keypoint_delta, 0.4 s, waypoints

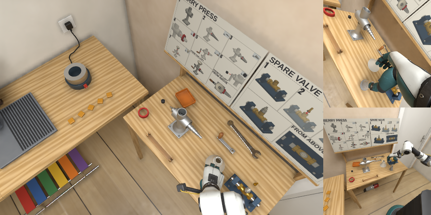R 171 954 158, 0 100 1, 34 -1 94, 60, tips 15 9 124, 21 84 125, 4 84 125, -13 84 122, -28 87 110. Base. Camera 1968, 0 89 46, 100 0 0

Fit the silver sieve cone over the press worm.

R499500501500500500500500500t500500500i500500500m500500500r500500500l501500500 B479468501
